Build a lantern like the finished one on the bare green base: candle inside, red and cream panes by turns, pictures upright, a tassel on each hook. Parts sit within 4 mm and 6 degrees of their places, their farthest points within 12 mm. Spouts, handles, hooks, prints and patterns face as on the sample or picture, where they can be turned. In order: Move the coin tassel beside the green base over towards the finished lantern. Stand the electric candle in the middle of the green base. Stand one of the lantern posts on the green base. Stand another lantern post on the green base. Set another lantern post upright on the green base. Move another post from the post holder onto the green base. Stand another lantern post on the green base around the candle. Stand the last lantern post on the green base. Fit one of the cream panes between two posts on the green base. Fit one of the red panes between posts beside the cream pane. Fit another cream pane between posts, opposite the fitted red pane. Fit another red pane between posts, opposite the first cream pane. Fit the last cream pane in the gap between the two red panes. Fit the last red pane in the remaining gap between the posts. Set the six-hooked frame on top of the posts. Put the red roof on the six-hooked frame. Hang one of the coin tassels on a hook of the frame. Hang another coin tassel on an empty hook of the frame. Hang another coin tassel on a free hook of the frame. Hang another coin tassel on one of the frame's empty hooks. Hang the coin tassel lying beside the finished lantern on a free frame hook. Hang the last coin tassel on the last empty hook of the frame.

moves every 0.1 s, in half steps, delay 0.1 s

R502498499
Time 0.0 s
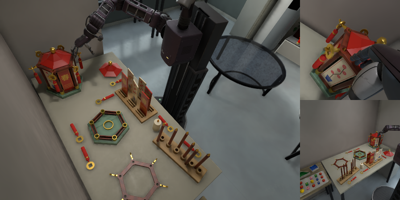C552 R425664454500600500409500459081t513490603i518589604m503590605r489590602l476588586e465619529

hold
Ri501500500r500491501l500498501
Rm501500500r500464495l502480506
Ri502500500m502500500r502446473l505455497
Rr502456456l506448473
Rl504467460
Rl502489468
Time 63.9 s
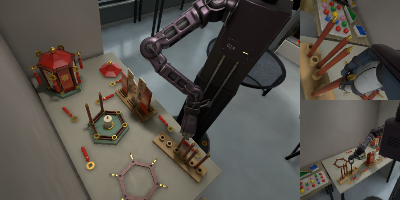C552 R563677346500600499489499401008t512528606i521548607m505550606r492533555l482533550e513612408

Rt501514495i498495497m500496497r500500497l500500498
Rt502515494m500494497
Rt501513495i498493497l501500498
Rr500500498l501500498
Rr500500498
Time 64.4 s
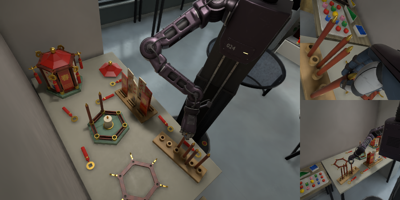C552 R563678346500600499489499401007t512530604i520548605m506551605r492533553l483533547e513612408

hold
Rt502512496i499494498r500500498l500500498
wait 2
R503488501r500501498l500501499e494488494
R500472500
R493450500500502500500
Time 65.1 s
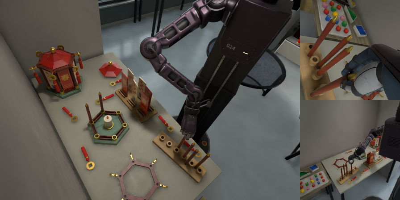C552 R563677346500600499490499401007t512530604i520548605m506551605r492533549l482533545e513611408

R479434502500506500500
R455430504500512500500r499501499l500501499
R431440505500520500500
R409464508501526502500e467458544
R397486509501528502500e470464549
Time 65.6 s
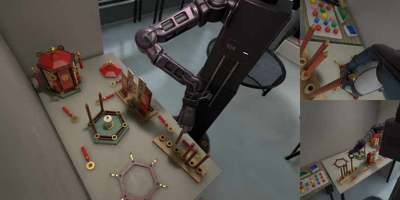C552 R554663347500600499482499402007t512530604i520548605m506551605r492535548l482535543e507602412

R392500508499530503500e477476552
R390504509498532501500e481480551
R390506509499532503500
R390504509501532502500
R392504508501532502500
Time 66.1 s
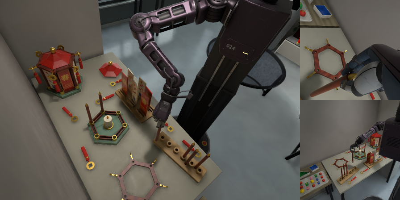C552 R527662349499600499457499410007t512530604i520548605m506551605r491535547l482535543e501596424

R393504509498532501500
R393506509498532501500
R390506509499532503500e496490515
R392504508499530503500e496488505
R392502508499530503500e497490499
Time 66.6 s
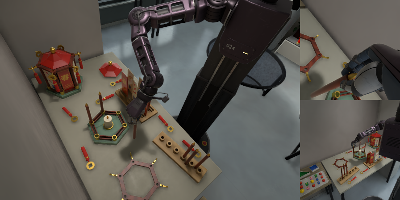C552 R499663352499600499434499425007t512530604i520548605m506551605r491535547l482535543e500593430

R391504510501532502500e499496496
R391504510499532503500e501500487
R392504508499530503500
R395504508499530503500
R406508508499526503500
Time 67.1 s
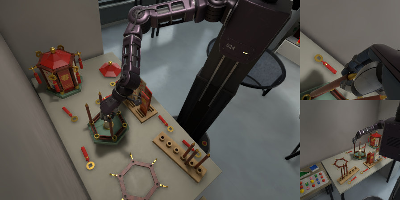C552 R471665354497600500417498445007t512530604i520548605m506551605r491535547l482535543e500592428

R422514506499522503500t503512496m499493497r500501499
R453520505498514501500
R481524503
R498516501501502502500
hold
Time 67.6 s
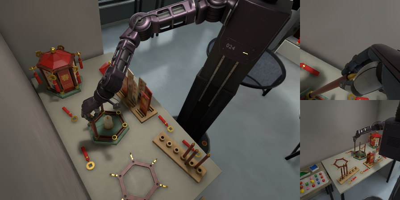C552 R455668355497600500409497459007t513530604i520548605m505550605r491536547l482535543e502596422

R504500499
hold
hold
hold
hold
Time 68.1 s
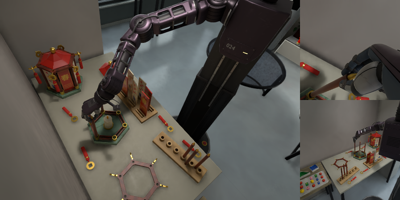C552 R454670355497600500409497459007t513530604i520548605m505550605r492536547l482535543e502596420

R504498502499500498500
R502502503
R502506503497500499500t501512496m500494497
R503508501
R503508501
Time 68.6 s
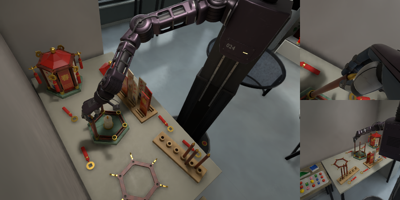C552 R454671356497600499409497459007t513530604i520548605m505550605r492536547l482535543e502597421

R503506501
hold
R503506501
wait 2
Rt500514495
R504508499t501517493i498492497m500492496
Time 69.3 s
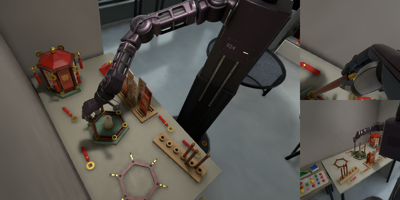C552 R454672356497600499409497459007t513530604i520548605m505550605r492536547l482535543e503597421

R504510499501500502500t501518493
R504512499
R504516499m499491496
R503520501
R503522501
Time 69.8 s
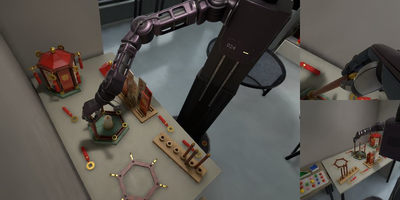C552 R455672356496600499409496459006t512531604i520548605m505550604r492536547l482535543e503598420

R503524501
R503526501
R503530501
R503532501i498491497m500492497
R503534501
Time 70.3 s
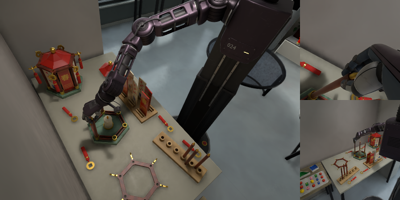C552 R455674355496600498409495459006t512531604i520548605m504550604r492536547l482535543e504599419

R503534501
R503532501
R503530501
hold
hold
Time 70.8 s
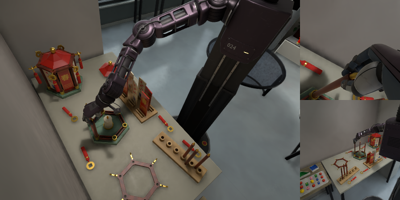C552 R454677355496600498409495459005t511531604i519548605m504551604r492536547l482535543e504601418

hold
R503516501502500496500t502513496i499493498m500494498
R501512502504500495500t501504498i500498499m500498499
R501506502503500493500t500499500i500501500m500501500
R500502500503500493500t500498500i500502500m500502500
R503500501
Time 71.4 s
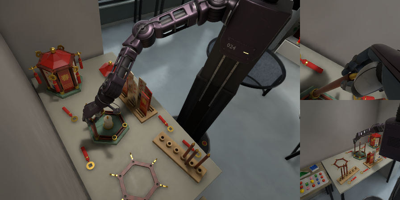C552 R454677356498600499409498459007t511530604i520548605m504551604r492536547l482535543e504601418

R503502501
R503508501m500501500e502500492
R503518501i499501500
R503524501
R503526501m500497500
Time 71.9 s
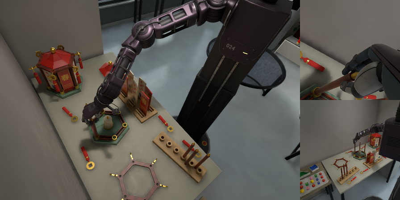C552 R454679355500600500409500459011t511528604i520550606m504553604r492536547l482535543e505601416

R503516501
hold
hold
hold
R503502501i501499500
R503504501
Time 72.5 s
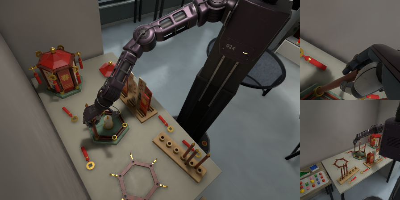C552 R454682356500600500409500459011t511528604i519551606m504551605r492536547l482535543e506603414

R503508501
R502510499
R502512499
R502510499i499500500m500499500
R500510500
